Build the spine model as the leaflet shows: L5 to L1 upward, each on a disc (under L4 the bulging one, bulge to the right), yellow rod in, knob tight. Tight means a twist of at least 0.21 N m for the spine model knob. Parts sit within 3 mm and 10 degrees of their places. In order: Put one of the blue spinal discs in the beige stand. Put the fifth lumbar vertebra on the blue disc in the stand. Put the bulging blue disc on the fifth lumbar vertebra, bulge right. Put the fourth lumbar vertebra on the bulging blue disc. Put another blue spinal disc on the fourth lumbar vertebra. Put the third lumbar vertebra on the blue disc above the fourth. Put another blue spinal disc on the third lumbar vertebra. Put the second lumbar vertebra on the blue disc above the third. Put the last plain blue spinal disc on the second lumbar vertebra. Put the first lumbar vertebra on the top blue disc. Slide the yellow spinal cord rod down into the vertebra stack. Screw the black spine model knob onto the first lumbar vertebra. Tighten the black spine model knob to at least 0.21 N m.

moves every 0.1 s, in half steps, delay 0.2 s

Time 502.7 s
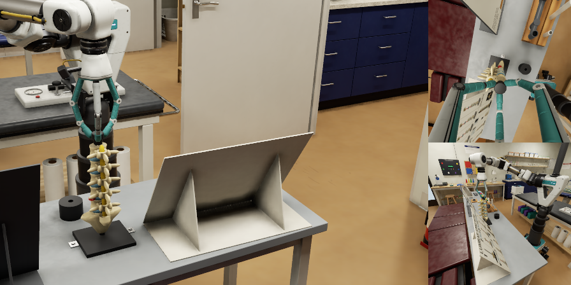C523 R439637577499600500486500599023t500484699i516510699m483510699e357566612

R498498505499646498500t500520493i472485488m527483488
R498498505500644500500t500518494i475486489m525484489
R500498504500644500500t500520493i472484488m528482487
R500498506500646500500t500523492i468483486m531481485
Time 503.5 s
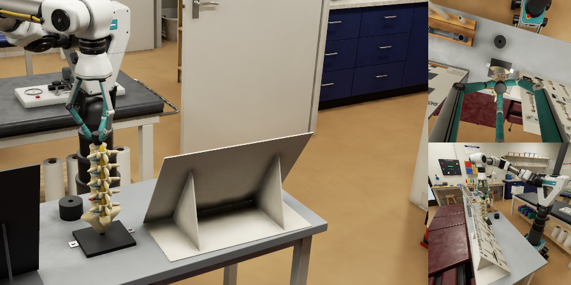C523 R438637577500600500599500514023t500484699i516509699m484510699e356565613

hold
hold
hold
hold
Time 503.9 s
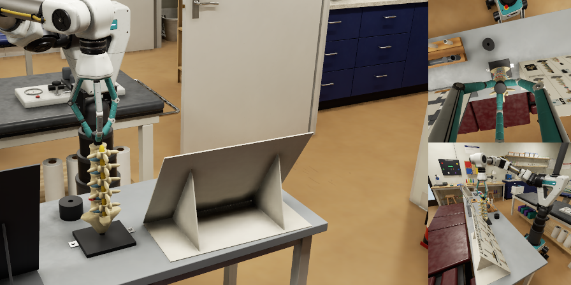C523 R438637577500600500598500479023t500484699i516510699m483510699e356564613

Rt500513496i482491493m518489493
Rt500504499i494497498m506496498
Rt500499500i501500500m499500500
Rt500499500i501501500m499501500
Rt500498500i501501500m499501500
Rt500498500i501501500m498501500
Rt500493500i504503500m495503500
Ri504502500
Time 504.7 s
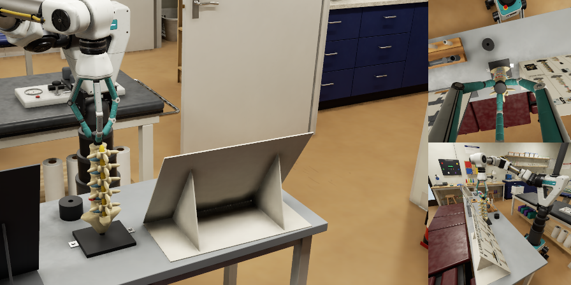C523 R438637577500600500598500479028t500481699i518511699m482511699e356564613

Rm498501500
hold
R500496504500492500500
R500496504500454500500e499504498
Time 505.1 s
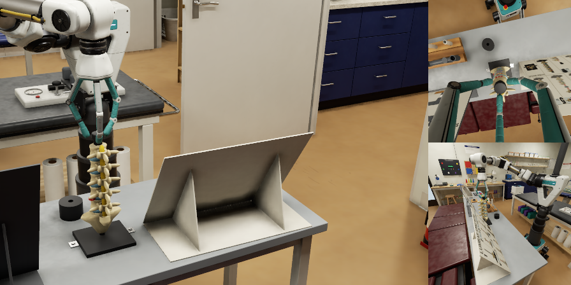C523 R438637577500600500598500479039t500475699i522513699m477513699e356564613

R499498503500408500500
R501498502500372500500
R501498502500356500500
R501498502500350500500e499518492
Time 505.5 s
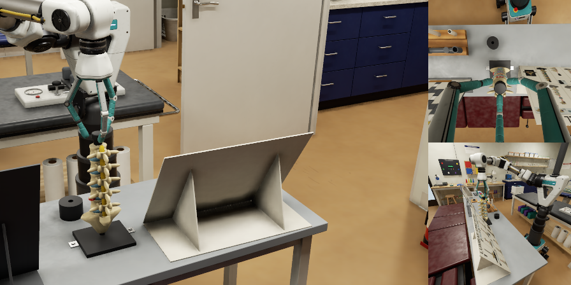C523 R438637577500600500599500516039t500475699i522513699m478513699e356565613

R500498504498348501500
R500496504500346500500
R500498504500346500500
R501498502500346500500e500516494
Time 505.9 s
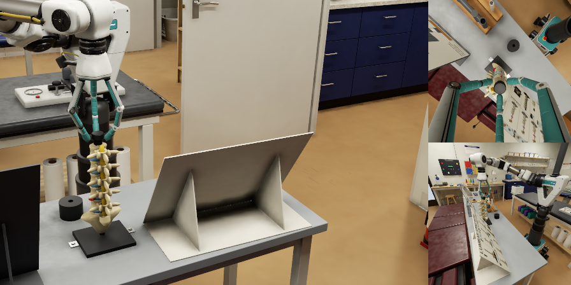C523 R438637577500600500565500576039t500475699i522513699m478513699e356567612

R501498502500346500500
R501496504498346501500
R501496504498346501500
R501498504500346500500
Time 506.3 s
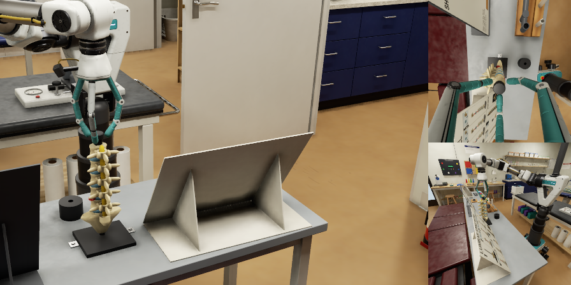C523 R438637577500600500477500597039t500475699i522513699m478513699e356570611

R499498503501346502500e498518494
R499498503501346502500
R501496504500346500500
R501498504500346500500e499512496
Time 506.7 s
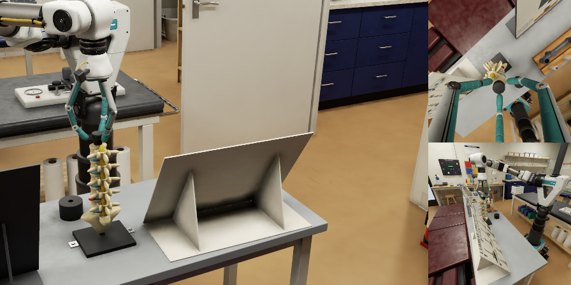C523 R438637577500600500418500557039t500475699i522513699m478513699e356572610

R501496502500346500500
R499498503500346500500
R501498504500346500500
R501498504500346500500e500514496
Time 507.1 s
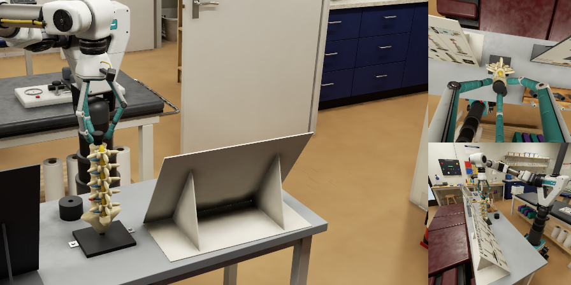C523 R438637577500600500405499468039t500475699i522513699m478513699e356574609

R501498504500344500500
R499496503501344502500
R499498503501346502500e501508497
R501498502501346502500
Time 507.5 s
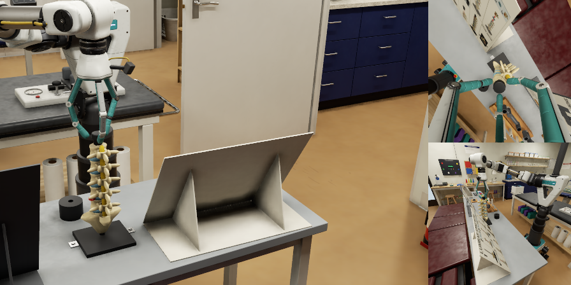C523 R439637577500600500451500413039t500475699i522513699m478513699e356576609

R501496504500346500500
R501496504500346500500
R501498504500354500500
R501498502500392500500
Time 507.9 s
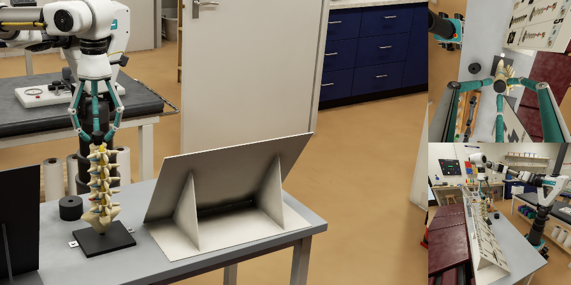C523 R438637577500600500532500405039t500475699i522513699m478513699e356577608

hold
hold
hold
hold
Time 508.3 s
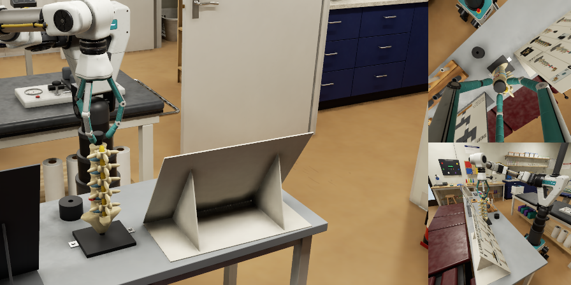C523 R439637577500600499577500436039t500475699i522513699m478513699e356579608

hold
Rt500502500i498499500m501499500
Rt500505500i496498500m503498500
hold
Rt500505500i496498500m503498500
R500498504500498500500t500505500i496497500m503498500
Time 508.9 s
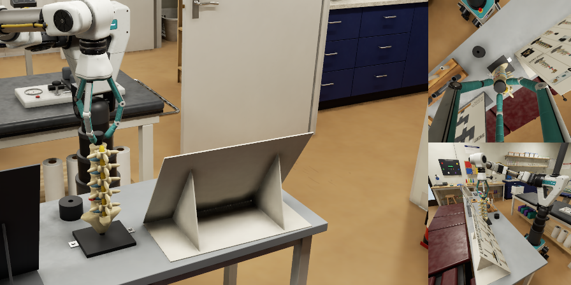C523 R439637577500600500578500438033t500478699i520512699m480512699e356579608

Rt500505500i496497500m503498501
Rt500499500i500500499m503498501
Ri500500499m504498500
Rt500503499i497498499m502499499
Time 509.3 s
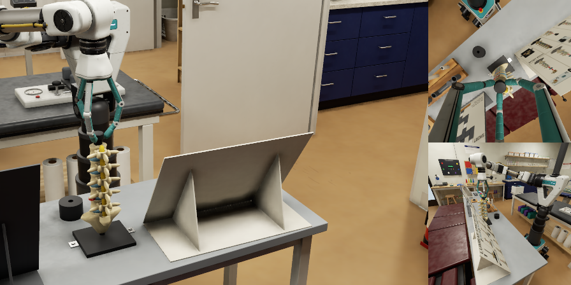C523 R438637577500600500579500438027t500481700i518511700m483510700e356579608

Rt500513497i486491496m513493495
Rt500518495i479487493m519489493
Rt500519494i477486491m522487491
R501496502500508500500t500519493i476485490m523487490
R501496504500546500500e501492502
R501496504500592500500
R501496504498628501500i475486490
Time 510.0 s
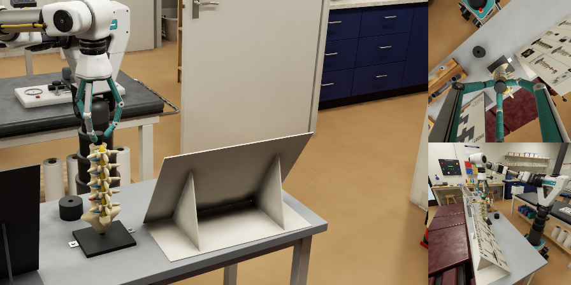C523 R438637577500600500578500438024t500483699i517510699m485508699e356579608

R501496504498646501500
R501496502498652501500e499492503
R501496502499654498500t500520493i473485489m524486490
R501496502499654498500t500522492i470484487m527485488
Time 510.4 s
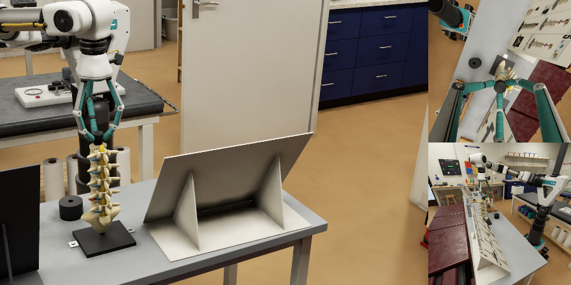C523 R438637577499600500523500403023t500483699i517510699m485509699e356577608

R501498502499654498500t500525490i467482485m530483486e497490503
R500498500498654501500t500527490i466481484m532483485
R500496500498654501500
R500496500498654501500t500526490
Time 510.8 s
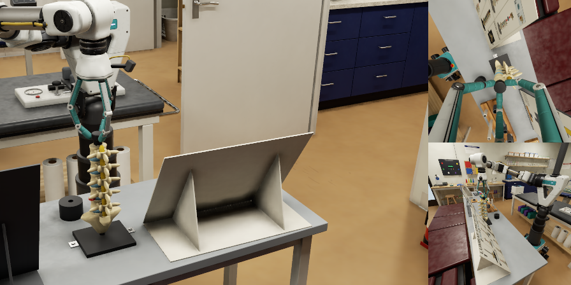C523 R439637577500600500444500417023t500483699i516510699m485508699e356575609

R500496500497656499500e497492503
R497496499499656498500
R497496499499656498500e498486505
R497496499500654500500
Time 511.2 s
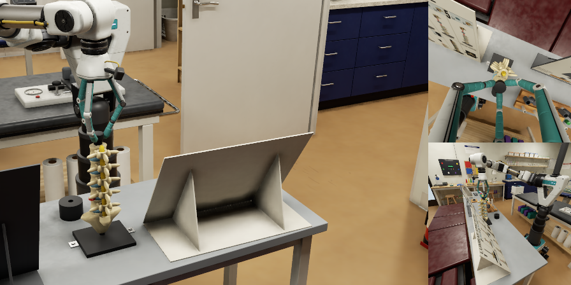C523 R439637577499600500403499475023t500483699i516510699m485508699e356574609

R498496501498654501500
R496496501498654501500
R496496501498654501500e500488504
R496496501500654500500
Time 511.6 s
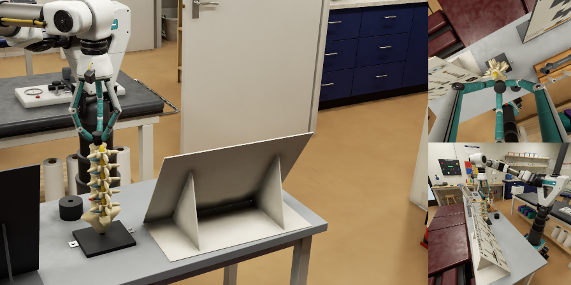C523 R439637577500600500417500555023t500483699i516511699m485508699e356572610

R496496501500656500500m532485485
R496496501500656500500e500484506
R497496503498656501500
R497496503498654501500
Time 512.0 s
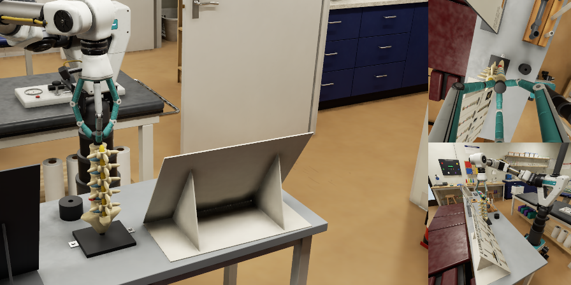C523 R439637577500600500495500600023t500483699i516511699m485509699e356570611

R498496505498654501500
R498496505500654500500i467479484m533483485
R498496505500654500500e502486506
R500496504500654500500
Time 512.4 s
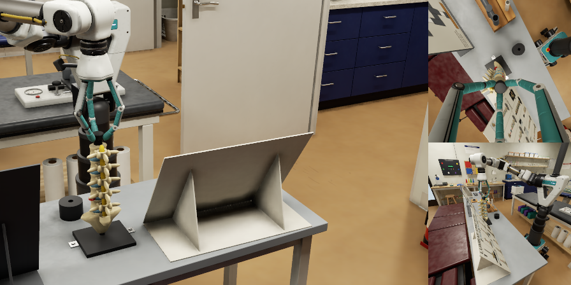C523 R439637577500600500563501578023t500484699i516511699m485509699e356568611

R500496504498646501500
R500496504498608501500
R500496504498564501500
Rt500518494i474485489m524489490
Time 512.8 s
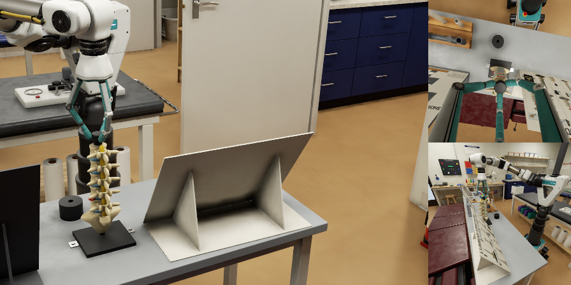C523 R438637577500600500600500507023t500484699i516511699m485509699e357565612

Rt500517494i475486489m523489491
hold
Rt500517495i474485489
Rt500513496i480489492m518491493
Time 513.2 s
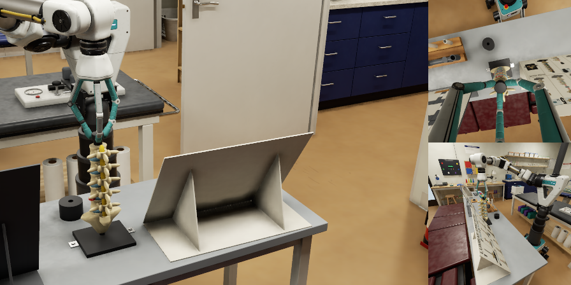C523 R438637577499600500598501479023t500483699i517511699m485509699e357564613

Rt500504499i493496498m506497498
Rt500499500i501500500m499500500
Rt500499500i501501500m499501500
Rt500498500i501501500m499501500
Rt500498500i502501500m499501500
Rt500495500i504502500m495503500
Rt500495500
Rt500496500i502500500m496502500
Rt500498500
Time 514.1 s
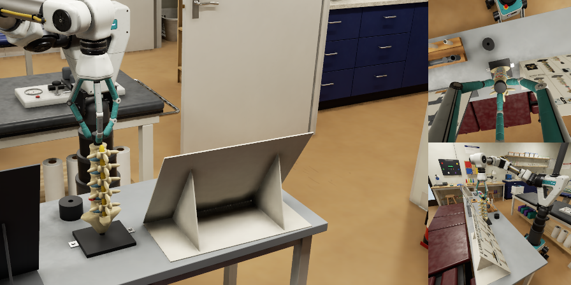C523 R438637577499600500598501479036t500477699i522514700m479513699e357564613

R501498504500492500500
R501498504500454500500t500499500e497504499
R501498504500408500500
R499498503500372500500
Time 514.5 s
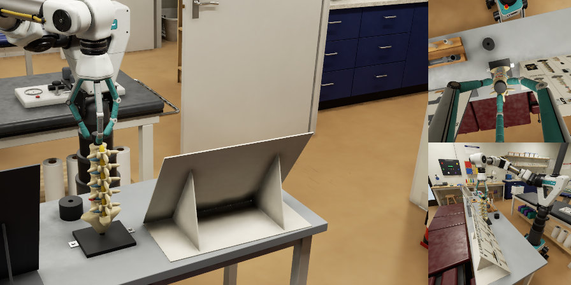C523 R438637577499600500598501481039t500475699i522513700m478513699e357564613

R499498503500356500500
R499498503500350500500e497518493
R501496504501348502500
R501496504501346502500
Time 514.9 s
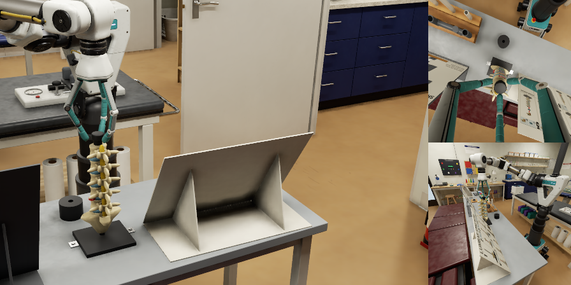C523 R438637577500600499590500544039t500474699i522513700m478513699e356566612

R501496504501346502500
R501498504500346500500
R500498504500346500500e497520493
R500498504500346500500
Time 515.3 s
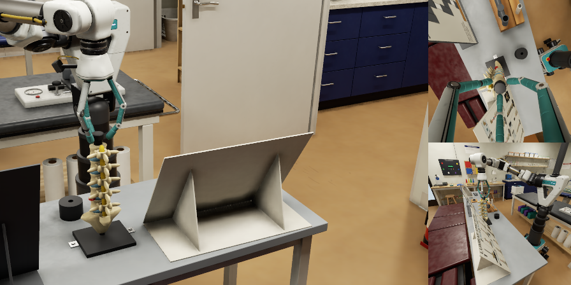C523 R439637577499600500528500596039t500474699i522513700m478513699e356568611

R500496504500346500500
R500498504500346500500e498516494
R501496502500346500500
R501496502500346500500
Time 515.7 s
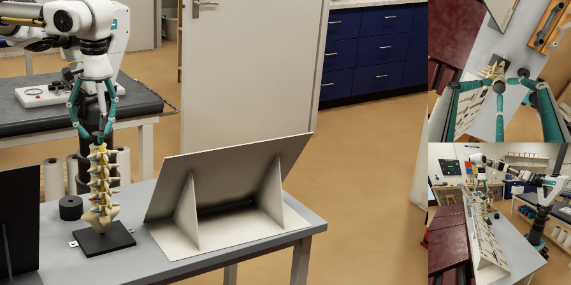C523 R439637577500600500448500585039t500474699i522513700m478513699e356571610

R501496504501346502500e500514496
R501498504501346502500
R501496504500346500500
R500498504500344500500e499512496
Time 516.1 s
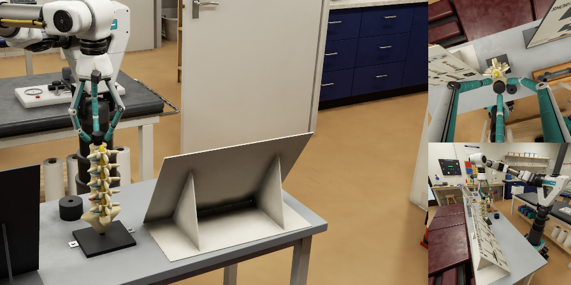C523 R439637577500600500400500509039t500474699i522513700m478513699e356573609

R499498503500346500500
R499496503500346500500
R501496504500346500500
R501496504500346500500e502514495
